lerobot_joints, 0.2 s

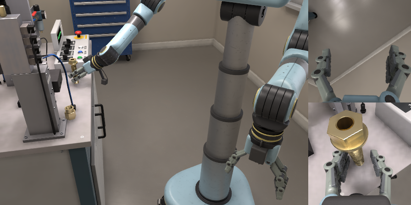R joints -18 32 71 -34 -49 112, 258 -675 883, 25 -79 -57, -96 -25 -7, 46. L joints 23 0 70 0 -93 0, 501 241 949, 0 0 -100, 0 100 0, 104. Torso joints 692. Camera 1023 301 1471, -70 -48 -53, -56 83 0
{"right_j1.pos": -17.8, "right_j2.pos": 32.1, "right_j3.pos": 70.8, "right_j4.pos": -33.7, "right_j5.pos": -49.2, "right_j6.pos": 112.4, "right_grip.pos": 44, "left_j1.pos": 23.2, "left_j2.pos": 0.0, "left_j3.pos": 70.0, "left_j4.pos": 0.0, "left_j5.pos": -93.2, "left_j6.pos": 0.0, "left_grip.pos": 100, "t1.pos": 691.8}

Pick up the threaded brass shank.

{"right_j1.pos": -16.9, "right_j2.pos": 32.0, "right_j3.pos": 69.1, "right_j4.pos": -34.0, "right_j5.pos": -48.1, "right_j6.pos": 112.6, "right_grip.pos": 44, "left_j1.pos": 23.2, "left_j2.pos": 0.0, "left_j3.pos": 70.0, "left_j4.pos": 0.0, "left_j5.pos": -93.2, "left_j6.pos": 0.0, "left_grip.pos": 100, "t1.pos": 691.8}
